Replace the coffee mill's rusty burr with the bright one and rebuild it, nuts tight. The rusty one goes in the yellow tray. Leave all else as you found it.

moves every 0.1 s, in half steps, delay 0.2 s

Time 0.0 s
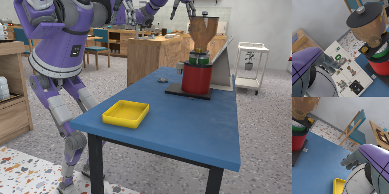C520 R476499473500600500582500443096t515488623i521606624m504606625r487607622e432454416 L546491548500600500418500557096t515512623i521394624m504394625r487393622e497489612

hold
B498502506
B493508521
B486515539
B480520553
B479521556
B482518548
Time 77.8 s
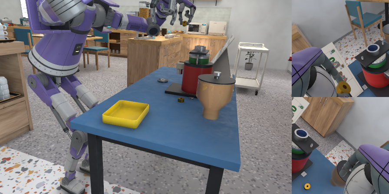C520 R516496455500600500599500483032t515514624i515579626m506543574r490540566e440486419 L551496543489598483417500555010t516470624i516436625m507455562r490457556e509505606

hold
hold
hold
R511504508500502500500 L502514498496498501500
R524508518 L503534494489496504500
R547514538500506500500 L508568489480494511500
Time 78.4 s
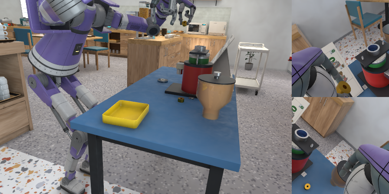C520 R516496455500600500598500482032t515514624i515579626m506543574r490540566e441486419 L551497543489598482416501555010t516470624i516436625m507455562r490457556e508505607

R565518553500508500500 L510594485473492516500
R579524563500510500500 L511610483469490517500t500485496
R583526564498510500500 L511614481465490517500
R585526566498510498500 L511620479465490517500
R585524566500510498500 L511618481465488517500
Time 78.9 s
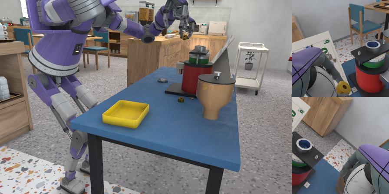C520 R533501468499600500597501476032t515514624i515579626m506543574r490540566e455485432 L553520538479589459413502548010t515470624i516436625m507455562r490457556e499522613

R587526568500512498500 L509620481465488519500
R585526566498512498500 L509618481465488517500
R581526563498510498500 L509618481467490515500
R574528558500508498500 L509616483472490514500
R549528536500506498500e522490564 L506600487480494511500t503485496
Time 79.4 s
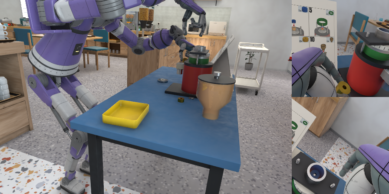C520 R555508485499600500594501467032t515514624i515579626m506543574r490540566e471483455 L555550532472568432408501539010t514470624i516436625m507455562r490457556e486542612

R526528518e510490530 L502592490489496506500
R508516503 L501570496496498501500
L500556498
L500536500
L500524500
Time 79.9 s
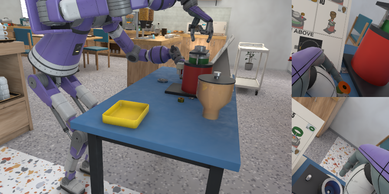C520 R562513490500600500593500464032t515514624i515579626m506543574r490540566e473482464 L556571530471559425407500536010t515470624i516436625m507455562r490457556e480551606

L500510500
hold
hold
Rt500499500i500502500m500500501
Rt500494501i501508501m500501512r500499505
Rt500484501i503517501m499510532r499502527
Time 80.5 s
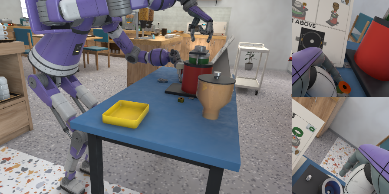C520 R562513490500600500593500464032t515514624i515579626m506543574r490540566e473482464 L556574529471559425407500536010t516470624i516436625m507455562r490457556e480551605

Rt500478499i505519499m498538547r498529551
Rt500480498i505518497m498560538r497557550
Rm499546520r499559529
Rm500527503r500536507
Rm500512500r500518498
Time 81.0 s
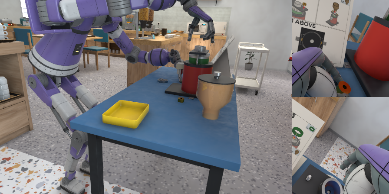C520 R562513490500600500593500464089t515491624i520602625m504587625r488576622e473482464 L556574529471559425407500536010t516470624i516436625m507455562r490457556e480551605

Rm500508499r500510498
R500506500 Lt501492498i501508498
R500516500 L500500500500498500500t499500500i500501500
R502532500e499504494 Lt500501500i500499500
R502546500e499510492 L500500500500500500500t500502500i500499500
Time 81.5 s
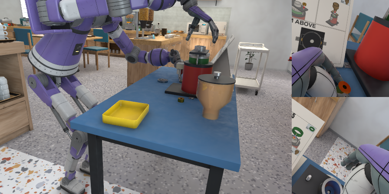C520 R562514490500600500593500464096t515488623i521605624m504606625r488606621e473483463 L556574529471559425407500536010t516471624i516435625m507455562r490457556e480551605

R500550500 Lt500502500i500498500
R500548500 Lt500503500i500498500
R500536500 L502494502t500510500i500491500m500501504r500502504
R500526500 L503484507t500511500m500501506r500503506
R500516500 L504470511t500508500m500499507r500503507
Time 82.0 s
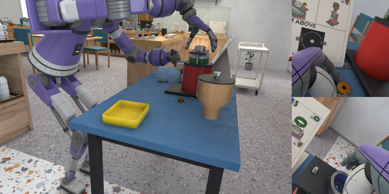C520 R562525490500600500593500464096t515488623i521605624m504607625r488607621e473487461 L556574529471559425407500536015t516474624i516432625m507455563r490457556e480551605

R500506500 L504460515i499497500m500500506r500501506
L503444517507502497500m500500506r500500504
L500426516515504492500r500500503
L496410516524506488500
L492404515530508487500
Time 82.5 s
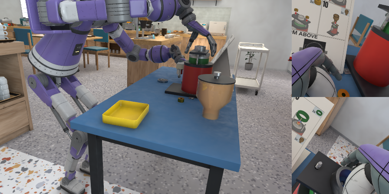C520 R562528490500600500593500464096t515488623i521605624m504607625r488607621e473488461 L557564533472562427407501536028t515483624i515424625m507456573r490460565e482546610

L492402513533508485500
L490402511533508483500
L490400513533508483500
L490402513533508483500
L490402513533508485500
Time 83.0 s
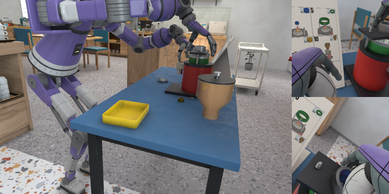C520 R562528490500600500593500464096t515488623i521605624m504607625r488607621e473488461 L555540537478583448410502543028t515483624i515424625m507456574r490460566e492531616

L490404511533508485500
L490402511533508483500
L488404510535510483500
L488406510533510483500
L488408510533508485500
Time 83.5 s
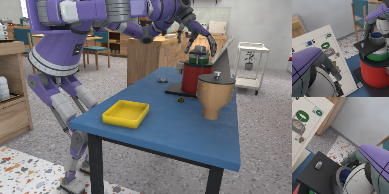C520 R562528490500600500593500464096t515488623i521605624m504607625r488607621e473488461 L553515541489596476413502549028t515483624i515424625m507456574r490460566e504514612

L491424509526506488500e526432476
L495448505518504491500e514444490
L497472506511502496500e504468501
hold
L500498500
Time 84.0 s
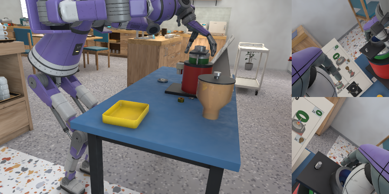C520 R562528490500600500593500464096t515488623i521605624m504607625r488607621e473488461 L551497545500600499416500554028t515483624i515424625m507456574r490460566e509500607

hold
hold
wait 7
Rt500508501i500491501m500495500r500495500
Rt500513501i500486501m500490500r500490500
Rt500515501i500486501m500487500r500487500
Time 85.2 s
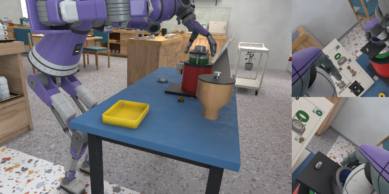C520 R562528490500600500593500464096t515490623i521604624m504606625r488606621e473488461 L551496545500600500416500554028t515483624i515424625m507456574r490460566e509500607

Rt500503500i500499500m500487500r500488500
Rt500506501i500495501m500501500r500495500
Rt500514502i500490502m500501501
Rt500524502i500485502m500499501
Rm500496501
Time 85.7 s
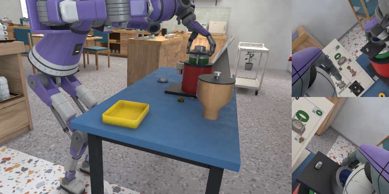C520 R562528490500600500593500464085t515496624i521597625m504597625r488592621e473488461 L551496545500600500416500554028t515483624i515424625m507456574r490460566e509500607

Rt501522501i499483501m500494500r500499500
R502498500
R502492500
R500484500t502521501
R500472500
R500456500
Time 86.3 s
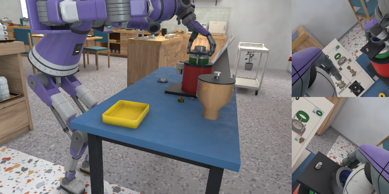C520 R562527490500600500593500464083t515499625i522597625m504597626r488592621e473487461 L551496545499600500416500554028t515483624i515424625m507456574r490460566e509500607

R500442500e498456510
R498432500e496452512
R495432491e491458503
R485440467
R473454437
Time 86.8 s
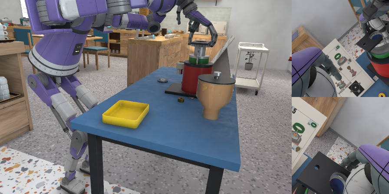C520 R562514490500600500593500464083t515498625i522597625m504597626r488592621e472478463 L551496545500600500416500554028t515483624i515424625m507456574r490460566e509500607

R463480413
R455500398
R449514399
R445520400
R438528405
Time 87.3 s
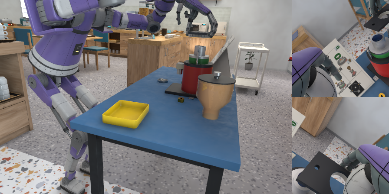C520 R553507471500600500593500464083t516498625i522597625m504597626r488592621e463476443 L551496545499600500416500554028t515483624i515424625m507456574r490460566e509500607

R434536415
R429546426
R428556430
R432564431
R444568429
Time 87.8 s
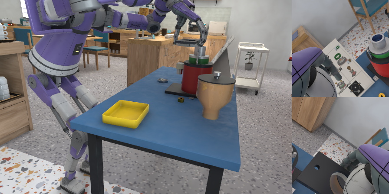C520 R536517449501600500593499464083t516498625i522597625m504597626r488592621e444484422 L551496545499600500416500554028t515483624i515424625m507456574r490460566e509500607

R457572424t500521500i498484501m501496500
R468574420
R480572418
R487572413
R494574410
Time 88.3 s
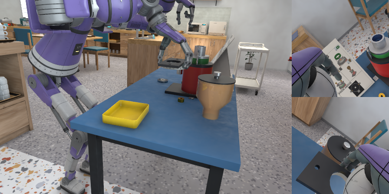C520 R524535430500600500593500464083t515498624i521597625m504597626r488592621e429493413 L551496545499600500416500554028t515483624i515424625m507456574r490460566e509500607

R495574412500502500500
R497574415
R496576422
R499576443
R500576464
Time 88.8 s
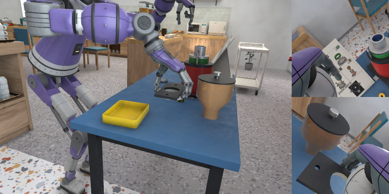C520 R522554407500600500593501464083t515498624i521597625m504597626r488592621e425501412 L551496545500600500416500554028t515483624i515424625m507456574r490460566e509500607

R500566484
R499556496
R500538500
R500522500
R500508500
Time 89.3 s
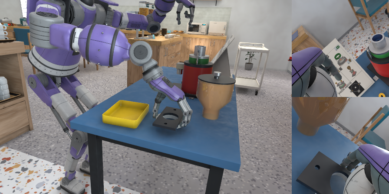C520 R522572401500600500593500464083t515498624i521597625m504597626r488592621e426508414 L551496545500600500416500554028t515483624i515424625m507456574r490460566e509500607

hold
hold
Rt502519501i499485501m501496500
R500502500500498500500t501509501i499493501m501498500
Rt500499500i500501500m500501500
R500498500i500501500r500501500
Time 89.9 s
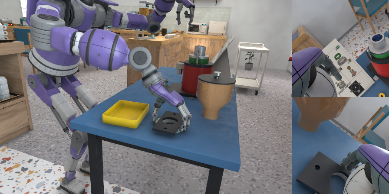C520 R522573401500600500593500464083t515498624i521597625m504597625r488592621e426509414 L551496545500600500416500554028t515483624i515424625m507456574r490460566e509500607

R502486502t499499500i500502500m500502500r500503500
R502470502t500499500i500502500m500503500r500504500e501480496
R501448504t500497500i500504500m500504500r500505500
R498434512t500492499i500507499m500507500r500513500
R501424535m500506500
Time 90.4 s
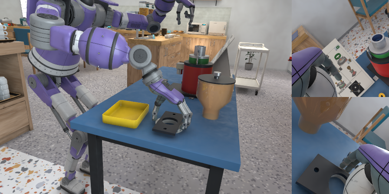C520 R522569401500600500593500464089t515496624i521600625m504599625r488595621e426505413 L551496545499600500416500554028t515483624i515424625m507456574r490460566e509500607

R501426557r500508500
R500430577
R501434585
R504434590
R510432593
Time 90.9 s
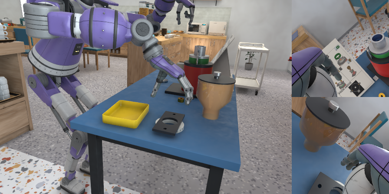C520 R522551414501600500593499464096t515488623i521606624m504606625r488607622e425499412 L551496545499600500416500554028t515483624i515424625m507456574r490460566e509500607

R518434592
R527436587
R537436585e564460532
R546436582e572458542
R555440575
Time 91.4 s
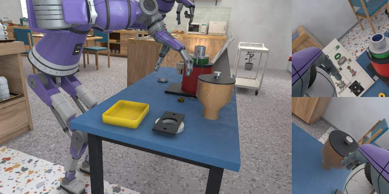C520 R527534437501600500593499464096t515488623i521606624m504606625r488607622e436491416 L551496545500600500416500554028t515483624i515424625m507456574r490460566e509500607

R563442575
R569444574500500500500
R568450573
R564458581
R561470586
